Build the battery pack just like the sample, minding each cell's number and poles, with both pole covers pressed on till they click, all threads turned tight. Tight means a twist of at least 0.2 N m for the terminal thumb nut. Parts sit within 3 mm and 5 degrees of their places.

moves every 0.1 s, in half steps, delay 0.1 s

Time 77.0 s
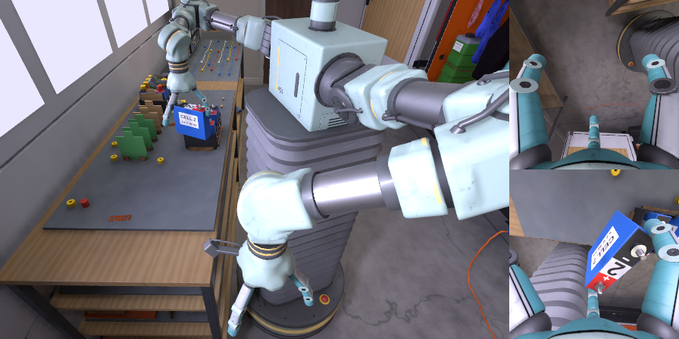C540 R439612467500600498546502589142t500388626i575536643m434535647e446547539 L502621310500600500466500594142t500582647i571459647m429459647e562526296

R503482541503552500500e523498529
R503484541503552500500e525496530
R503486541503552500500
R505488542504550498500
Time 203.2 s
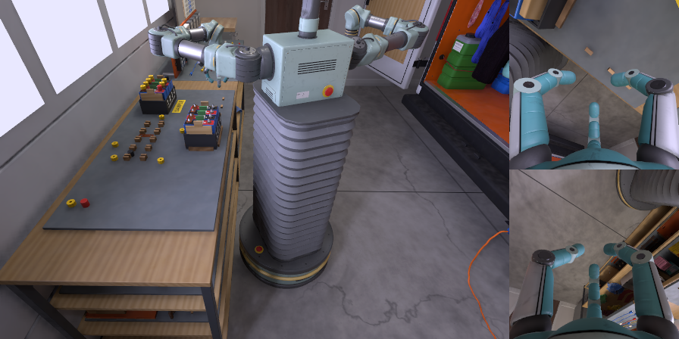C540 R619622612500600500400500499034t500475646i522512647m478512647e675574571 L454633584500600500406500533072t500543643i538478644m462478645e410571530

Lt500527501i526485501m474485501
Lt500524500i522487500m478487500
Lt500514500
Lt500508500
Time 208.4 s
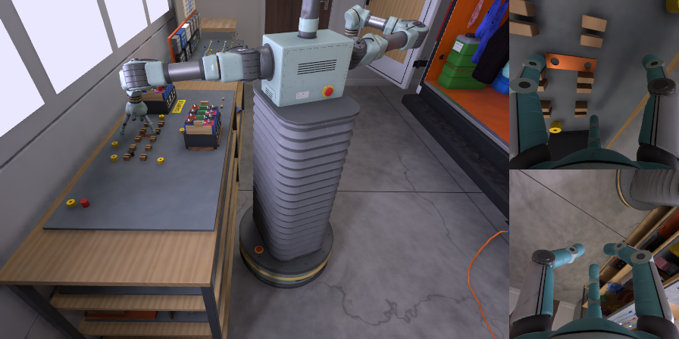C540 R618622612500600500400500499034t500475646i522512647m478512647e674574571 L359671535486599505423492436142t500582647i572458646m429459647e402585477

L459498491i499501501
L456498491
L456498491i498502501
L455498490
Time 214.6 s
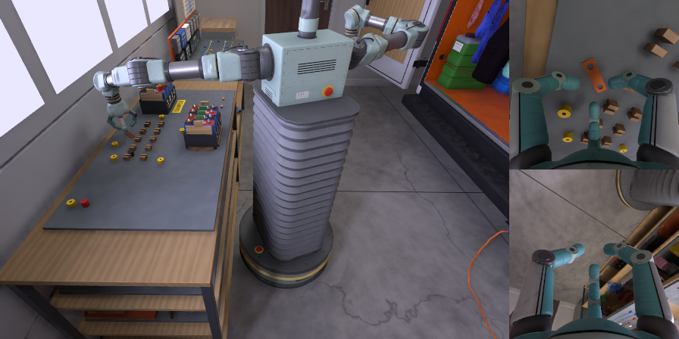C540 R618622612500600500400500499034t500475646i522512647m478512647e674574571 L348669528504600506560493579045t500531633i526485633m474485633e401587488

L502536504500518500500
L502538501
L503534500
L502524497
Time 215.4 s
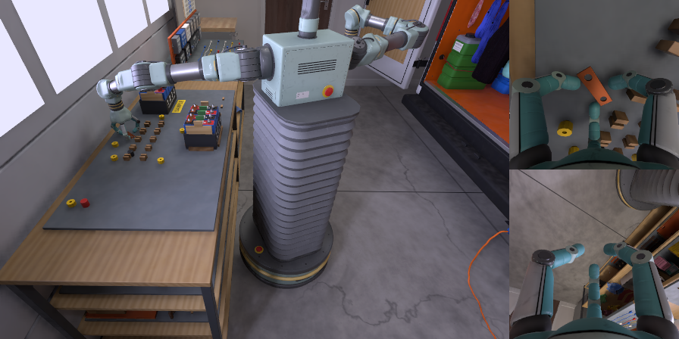C540 R618622612500600500400500499034t500475646i522512647m478512647e674574571 L348677529504600505566493575045t500531633i526485632m473485632e401591492

hold
Lt500497499i496502500m504502500
Lt500497500
Lt500496500
Lt500495500i496502500m504502500
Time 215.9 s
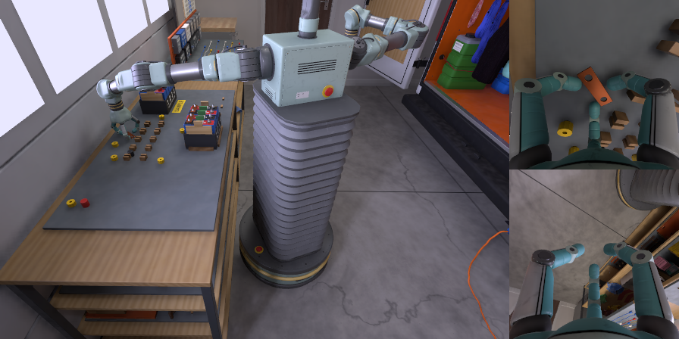C540 R618622612500600500400500499034t500475646i522512647m478512647e674573571 L348677529504600505566493575038t500527633i523487632m476487632e401591492

Lt500495500i496502501m504502501
hold
Lt500497500i496502500m504502500
Lt500497500i496503500m505502500
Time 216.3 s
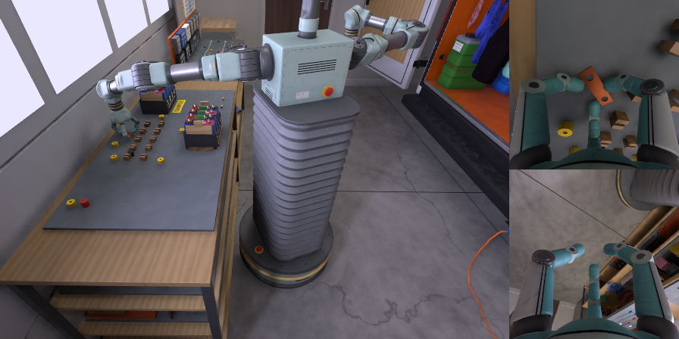C540 R618622612500600500400500499034t500475646i522512647m478512647e674573571 L348677529504600505566493575031t500523633i520488633m479488633e401591492

Lt500497500i496503500m505502500
Lt500502500i496503500m499500500
Li496503500m499500500
Lt500498498i498502498m502502498
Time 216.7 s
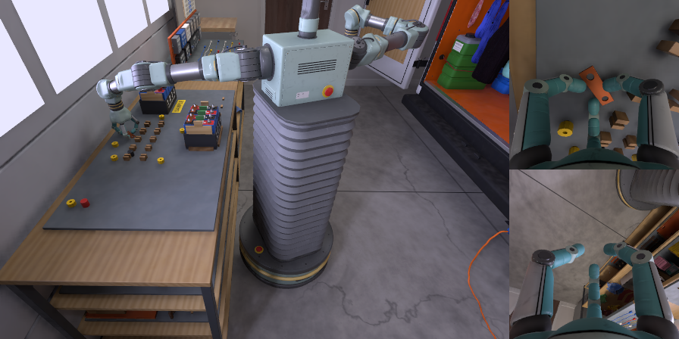C540 R618622612500600500400500499034t500475646i522512647m478512647e674573571 L348677529504600505566493574027t500523633i517490633m481489632e401591492

Lt500495497i496502497m505503497
L504498498t500495498
Li497503498m504503498
Li499504499m502503500
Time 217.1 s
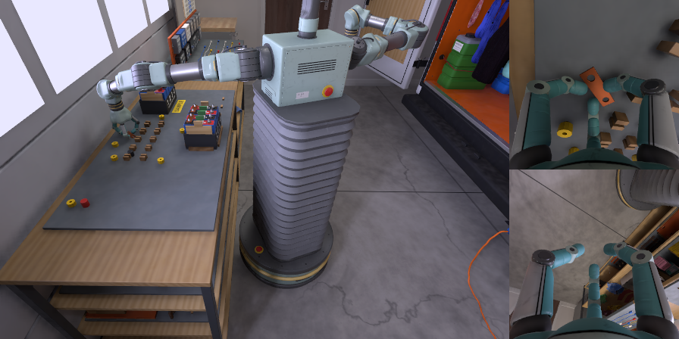C540 R618622612500600500400500499034t500475646i522512647m478512647e674574571 L348677529505600505566493575023t500523633i514490631m485490631e401591492

Li499503499m502503499
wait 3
L501496498
L501492498
L501488498
L501482498
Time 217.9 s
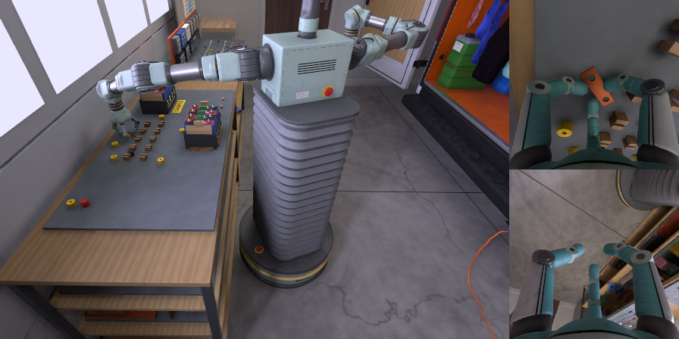C540 R618622612500600500400500499034t500475646i522512647m478512647e674574571 L348677529505600505566493574023t500523633i514490631m485490631e401591492

L503476500
L503462500
L503446500
L503420500
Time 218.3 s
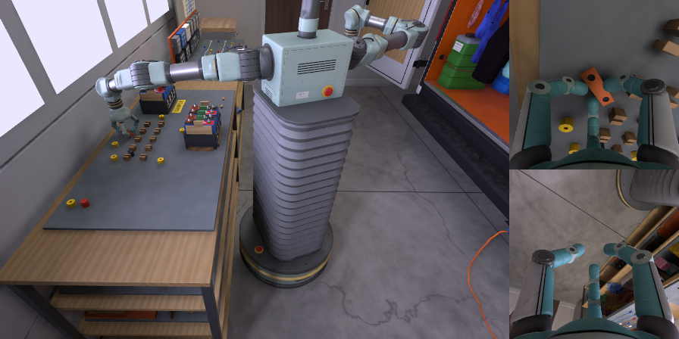C540 R618622612500600500400500499034t500475646i522512647m478512647e674574571 L348673529505600505566493574023t500523633i514490631m485490631e401589490

L501394498
L501374498
L502364497
L502362497
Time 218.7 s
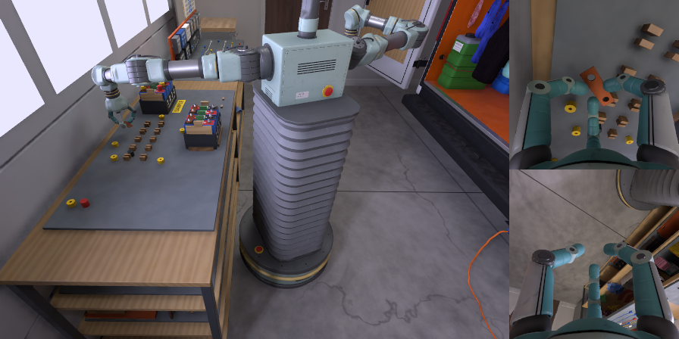C540 R618622612500600500400500499034t500475646i522512647m478512647e674574571 L348657529505600505566493574023t500523633i514490631m485490631e401582484

L502366497
L503386500
L503412500
L504444498
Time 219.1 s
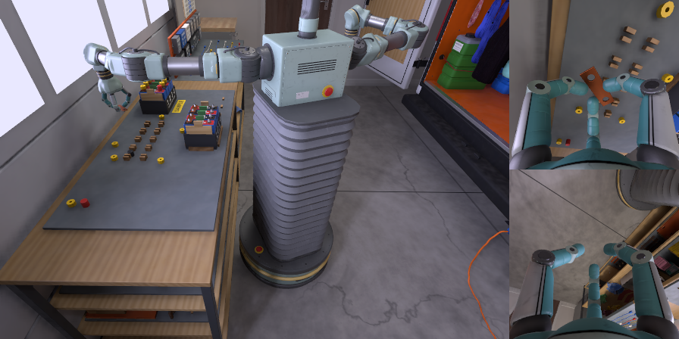C540 R618622612500600500400500499034t500475646i522512647m478512647e674573571 L348638529505600506566493574023t500523633i514490631m485490631e401577482

L502470497500500500500
hold
L501496498
hold
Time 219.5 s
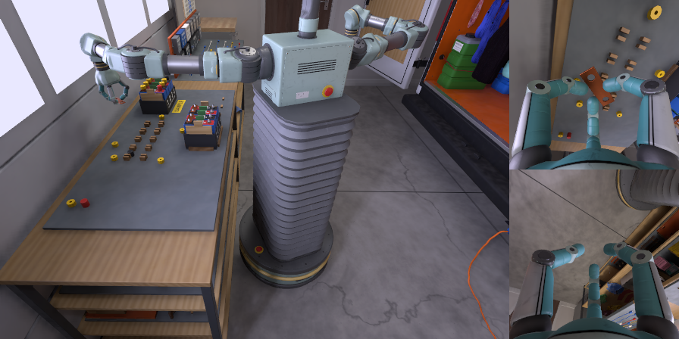C540 R618622612500600500400500499034t500475646i522512647m478512647e674573571 L348633529505600506566493575023t500523633i514490631m485490631e401576482

hold
B496502504
B485507516
B470514532
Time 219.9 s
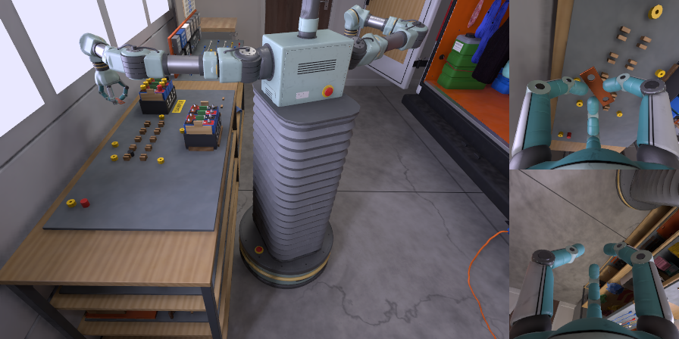C540 R616623612500600499400500498034t500475646i522512647m478512647e673574571 L348633525504600505565493576023t500523633i514490631m485490631e401576477

B459519544
L499498479 B455521548
B459519544
B470514532
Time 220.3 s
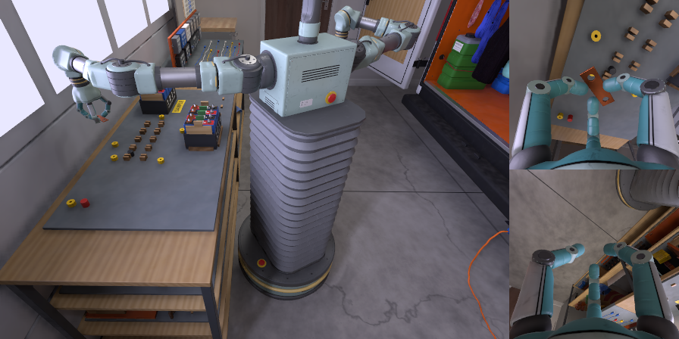C540 R600621598500600501401500485034t500475646i522512647m478512647e662574567 L345633477504600507555492583023t500523633i514490631m485490631e404576439

B486506515
hold
hold
hold
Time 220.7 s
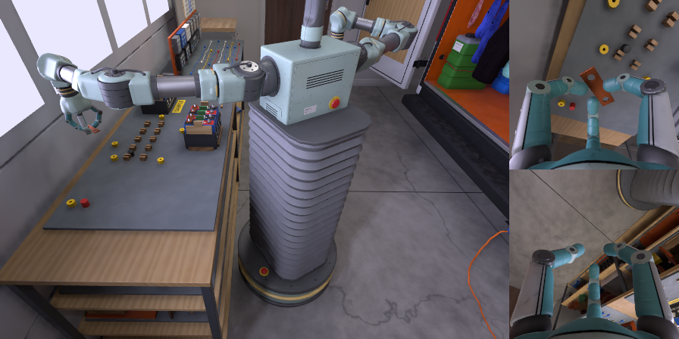C540 R598623599500600499402500483034t500475646i522512647m478512647e660574567 L346632472503600506553493584023t500523633i514490631m485490631e405576433

hold
hold
hold
hold
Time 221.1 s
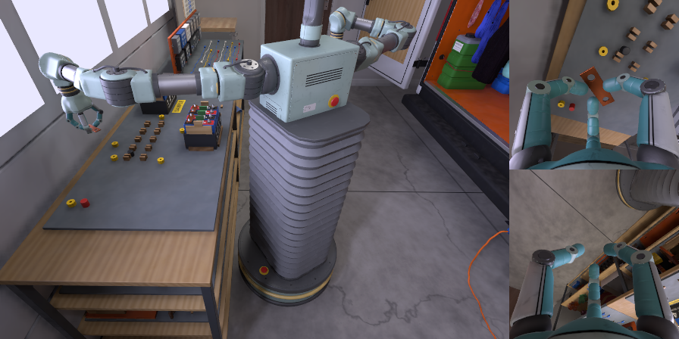C540 R597622597500600500402500482034t500475646i522512647m478512647e660574567 L345633469504600507553492585023t500523633i514490631m485490631e405576432

L502496507500500500500
hold
hold
hold
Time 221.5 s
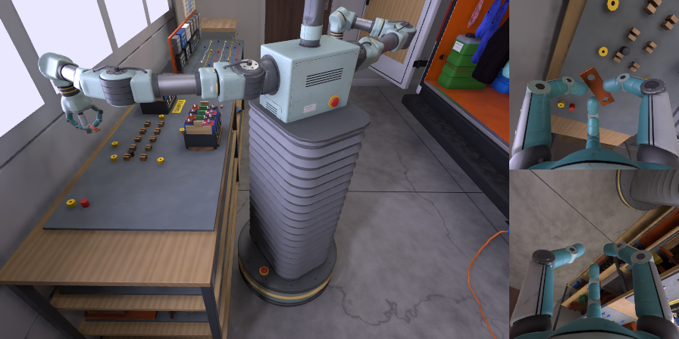C540 R597622598500600500402500482034t500475646i522512647m478512647e659573567 L345633471504600506553493585023t500523633i514490631m485490631e405576433

hold
hold
L521498509500506500500
L544500522499512502500
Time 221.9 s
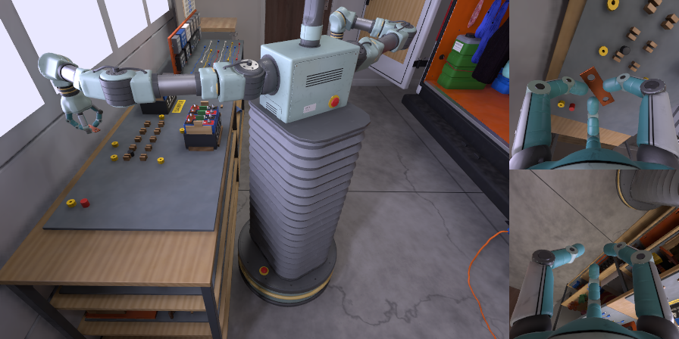C540 R597622598500600500402500483034t500475646i522512647m478512647e660574567 L346633470504600507553492584023t500523633i514490631m485490631e405576433

L579500542499522502500
L607502554499530504500
L633502567500536503500
L648504574500540503500
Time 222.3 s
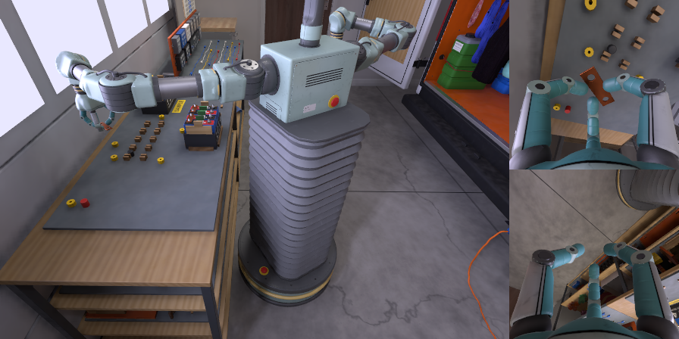C540 R597622598500600500402500483034t500475646i522512647m478512647e660574567 L360634478503600505564494576023t500523633i514490631m485490631e408578425

L654504579500542503500
L656506580499544502500
L658506581499544502500
L658506581499544502500
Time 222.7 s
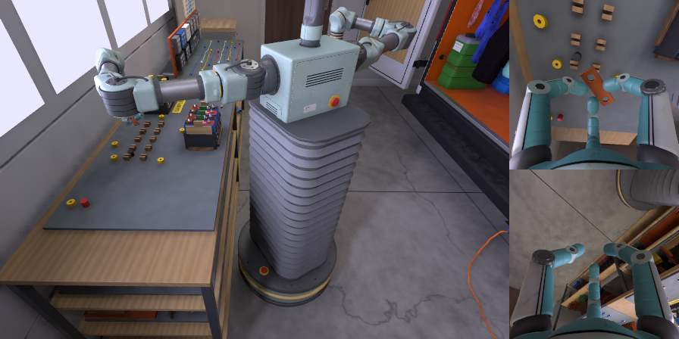C540 R597622598500600500402500483034t500475646i522512647m478512647e660573567 L383635491502600504580496559023t500523633i514490631m486490631e408578423

L658506581499544502500
L656506580499546502500e478486569
L656508580499544502500e476484588
L656506580499544502500e475478605
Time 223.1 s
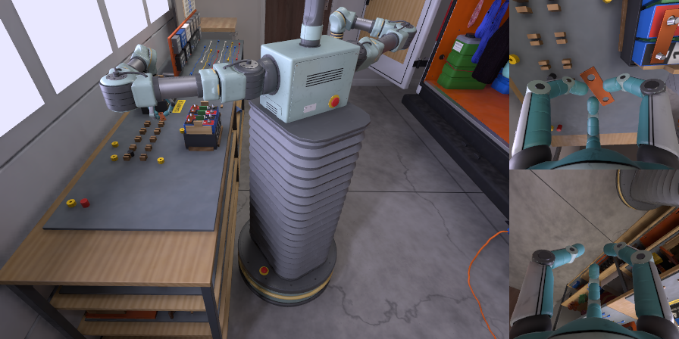C540 R597622598500600500402500482034t500475646i522512647m478512647e660573567 L408636504501600502592498538023t500523633i514490631m486490631e405577432

L656506580499544502500
L656506577497544500500
L650506575497542500500
L641506570497540500500
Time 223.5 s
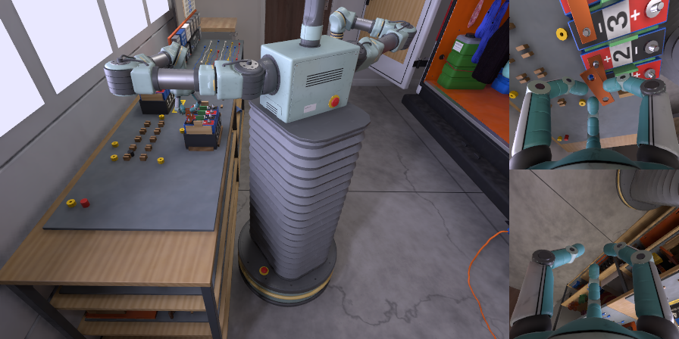C540 R597622598500600500402500483034t500475646i522512647m478512647e660574567 L432638517500600501599500515023t500523633i514490631m486490631e402574453

L616504556500534500500
L589502542500526500500
L554504525
L527508511
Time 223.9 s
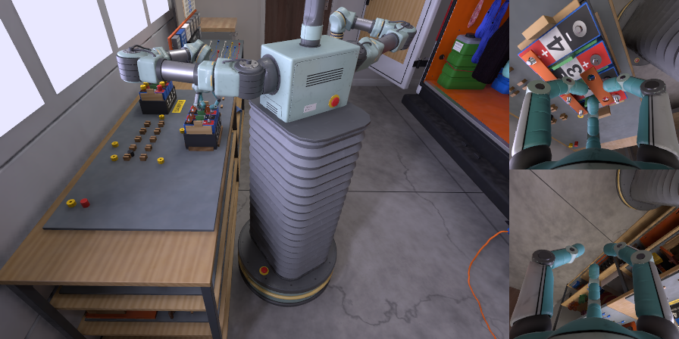C540 R597622598500600500402500482034t500475646i522512647m478512647e660574567 L448639525499600500600501499023t500523633i514490631m486490631e403573471

L509508502
L501506498
hold
hold
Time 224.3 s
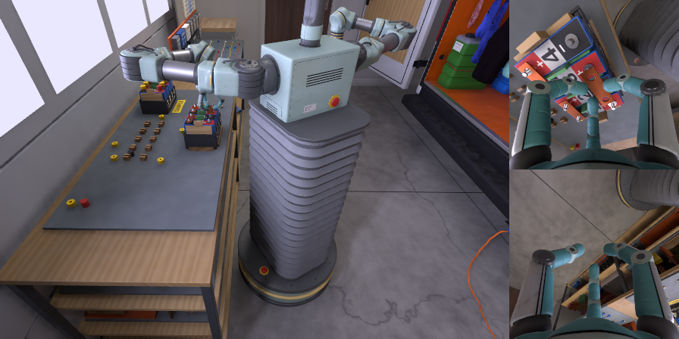C540 R597622598500600500402500482034t500475646i522512647m478512647e660574567 L449640526500600500600500498023t500523633i514490631m486490631e404574473

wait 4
L498500496
hold
Lt500495497i500502500m501503499
hold
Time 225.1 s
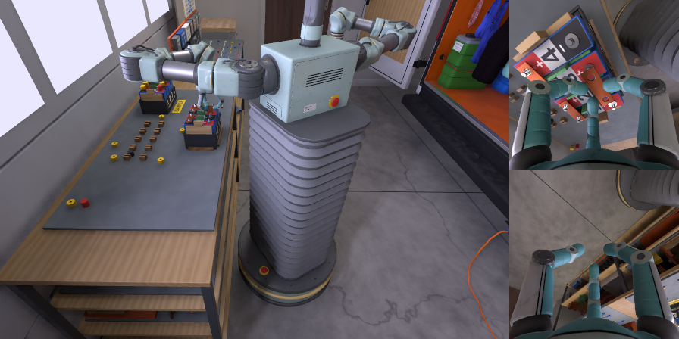C540 R597622598500600500402500483034t500475646i522512647m478512647e660574567 L449641525500600500600500499023t500523633i514490631m486490631e403574473

hold
L497498500
L496500502
L496502502
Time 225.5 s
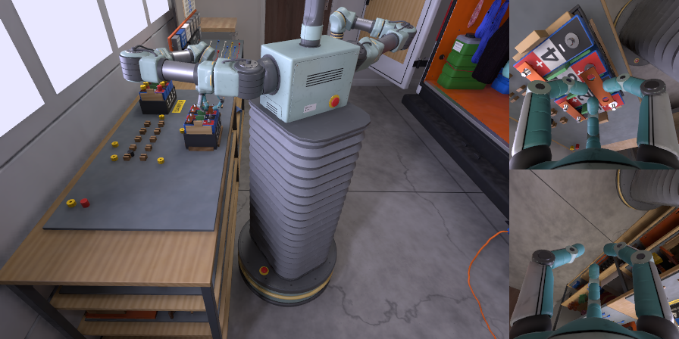C540 R597622598500600500402500482034t500475646i522512647m478512647e660574567 L449641526500600500600500499023t500523633i514490631m486489631e403574473

L498504499
L500506497
L500506497
L500508497
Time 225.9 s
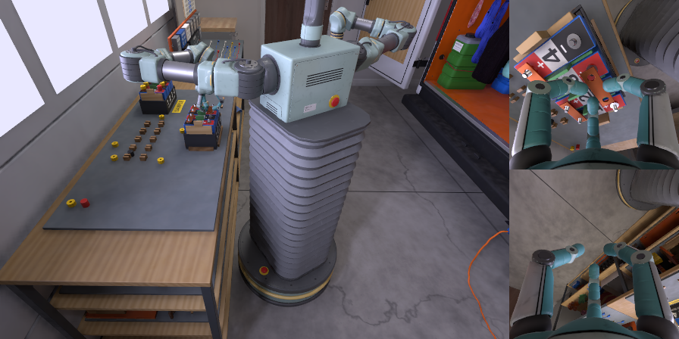C540 R597622598500600500402500482034t500475646i522512647m478512647e660574567 L449642526500600500600500499023t500523633i514490631m486489631e403575473

L501508498
L501508498
L501508498
L500508497
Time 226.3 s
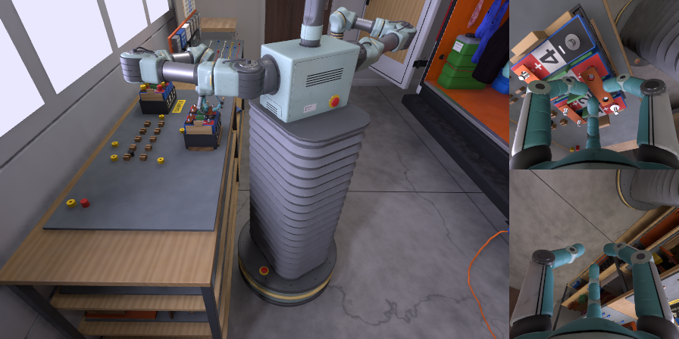C540 R597622598500600500402500482034t500475646i522512647m478512647e660574567 L449643526500600500600500498023t500523633i514489632m486489631e403576473

L500508497
L500506497
hold
hold
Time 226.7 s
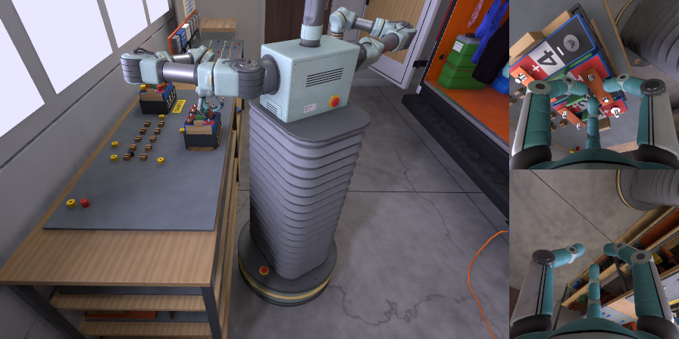C540 R597622598500600500402500483034t500475646i522512647m478512647e660574567 L449645526500600500600500498023t500523633i514489632m486489631e403577473

hold
hold
Lt500498499i500501500m500502500
Lt500501500i499500500m501500500
Lt500502500i501499500m499499500
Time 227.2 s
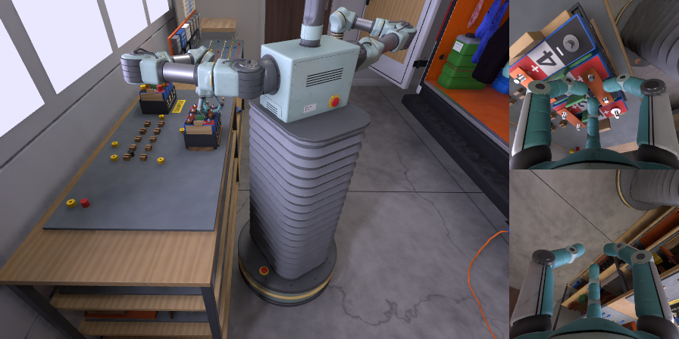C540 R597622598500600500402500483034t500475646i522512647m478512647e660574567 L449645526500600500600500498023t500523633i514489632m486489631e403577473

Lt500503500i503498500m497498500
Lt500506500i509496501m492496501
Lt500504500m492497501
Li507498501m493498501
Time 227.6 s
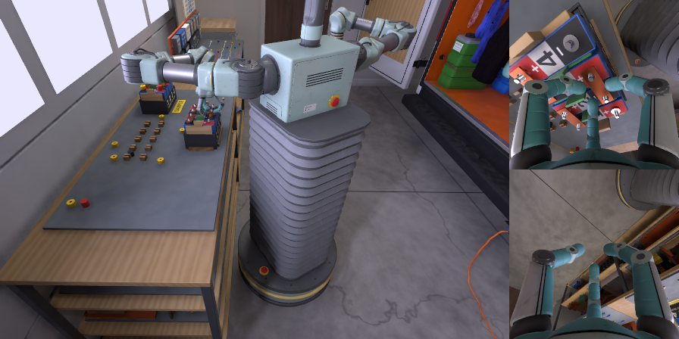C540 R597622598500600500402500483034t500475646i522512647m478512647e660574567 L449645526500600500600500498034t500528633i519487632m480487632e403577473

Li506499501
Li506499501m496500501
L498498499i506499501m496500501
L500496497i507499501m495500501
L500494497
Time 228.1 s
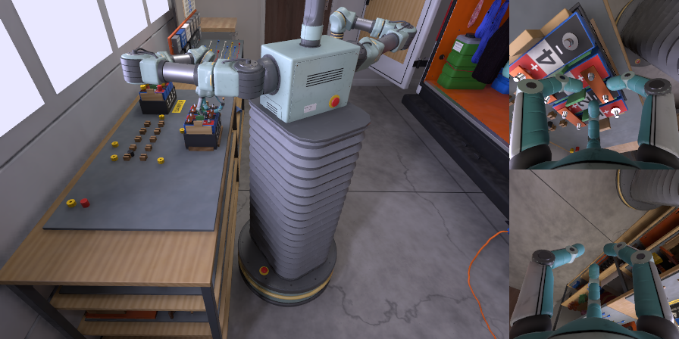C540 R597622598500600500402500483034t500475646i522512647m478512647e660574567 L449644526500600500600500499039t500529633i523486632m477487632e403577473

L500488497m496499501
L500476497i503500501
L500464497i500500501m500499500
L500456497i497500500m502500500
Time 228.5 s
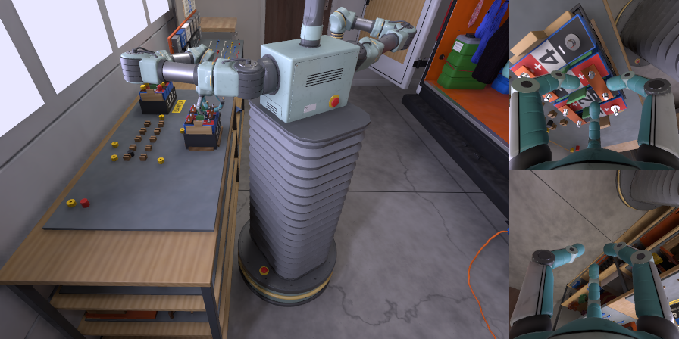C540 R597622598500600500402500482034t500475646i522512647m478512647e660574567 L449642526500600500600500499044t500529633i528486633m473486633e403575473

L501460498
hold
hold
Li499501500
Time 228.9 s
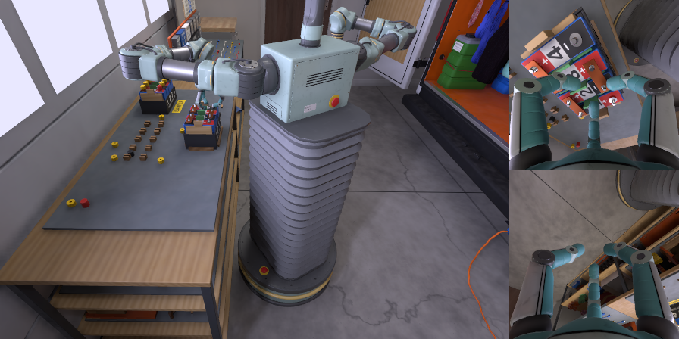C540 R597622598500600500402500483034t500475646i522512647m478512647e660574567 L449637526500600500600500498041t500529633i525485633m475486633e404573473

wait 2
Lt500501502i502499502m498499502
Lt500512509i512493510m489493510
Lt500528514i529483515m472483515
L500498497t500542512i538478512m462478512
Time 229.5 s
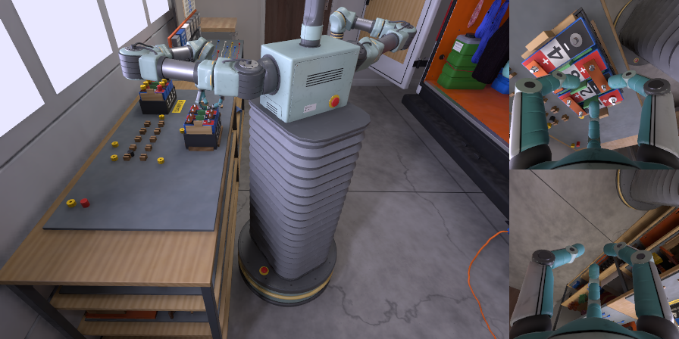C540 R597622598500600500402500482034t500475646i522512647m478512647e660574567 L449637526500600500600500498064t500540642i535480642m465480642e404572473

Lt500541506i535480505m465480505
Lt500528500i522487499m477487499
hold
hold
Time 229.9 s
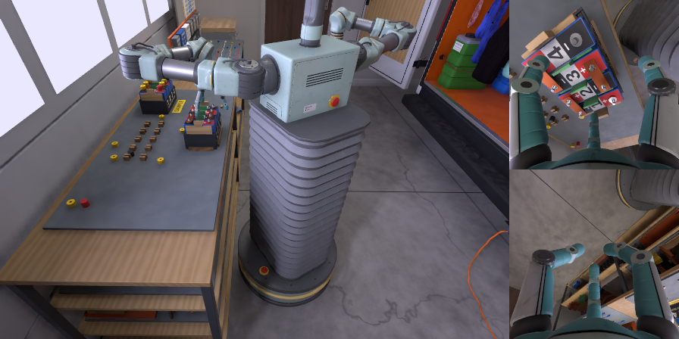C540 R597622598500600500402500483034t500475646i522512647m478512647e660574567 L449637526500600500600500498142t500581647i570460647m430460647e404573473

hold
L492482488500484500500t500491500i493504500m507504500
L483470479500466500500t500488500i490506500m510506500
L470464466500442500500t500489500m510506500
L461470456500424500500t500492499i491505499m509505499
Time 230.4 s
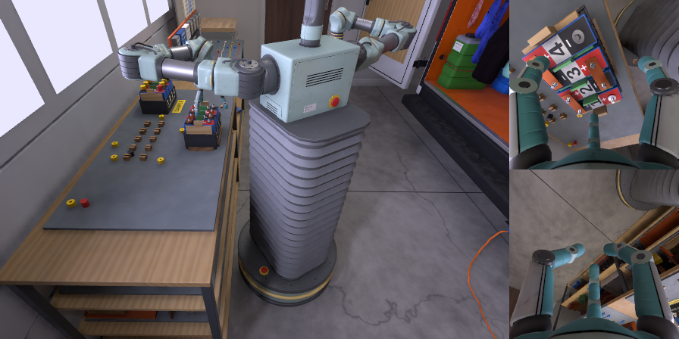C540 R597622598500600500402500482034t500475646i522512647m478512647e660574567 L447634524500600500600500508129t500572647i563464647m437464647e403572469

L453480450500410500500t500494499i491505499m509505499
L449488445500404500500i491505500m509505500
L448494443500400500500t500495500i490506500m510506500
L449498445500400500500t500493500i489506500m511506500
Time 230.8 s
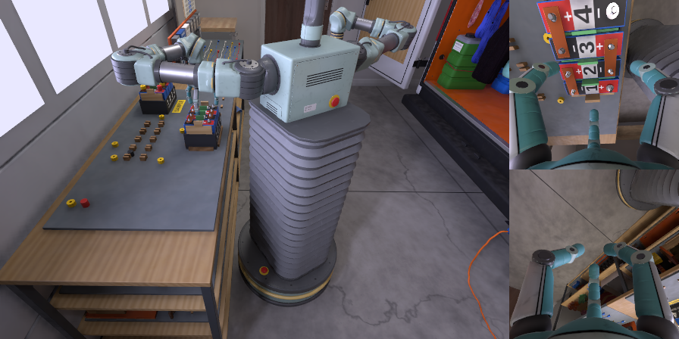C540 R597622598500600500402500483034t500475646i522512647m478512647e660574567 L440631517500600500585500553108t500565646i553470647m447470647e402573456

L449500445500400500500t500492500i490506500m510506500
L449502445500400500500t500491500i490506500m510506500
L449502445500400500500t500492500i490506500m510506500
L449502445500400500500t500492500i490506500m510506500
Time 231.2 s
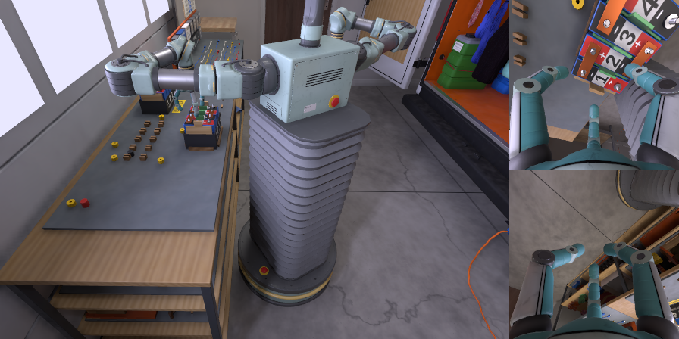C540 R597622598500600500402500483034t500475646i522512647m478512647e660574567 L432632509500600500544500590084t500555647i541476647m459476647e403576443

L449502445500400500500t500492500i490506500m510506500
L449504445499400502500t500489500i489506500m510506500
L451504443499400502500t500488500i489506500m511506500
L449504445499402502500t500488500i495503500m505503500
